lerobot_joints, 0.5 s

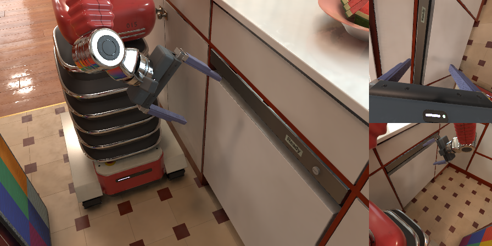R joints 7 50 94 59 63 -48, 618 137 770, 0 77 -64, 0 -64 -77, 128. Camera 1161 -127 1242, -68 29 -68, 39 92 0
{"j1.pos": 6.9, "j2.pos": 50.0, "j3.pos": 93.5, "j4.pos": 59.2, "j5.pos": 62.7, "j6.pos": -48.4, "grip.pos": 100}

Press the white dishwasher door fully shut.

{"done": true}
